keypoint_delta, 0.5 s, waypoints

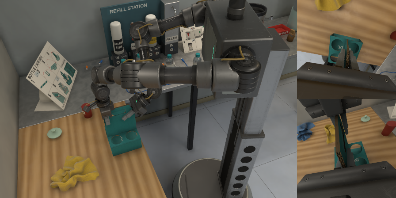R -173 964 956, -77 57 -27, -33 0 94, 6. L -256 960 927, 0 100 0, -33 0 94, 12. Base. Camera 1144, -3 66 75, 100 5 0

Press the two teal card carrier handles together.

R500500500498501506501501496 L517484493477490563503507492 B500500500
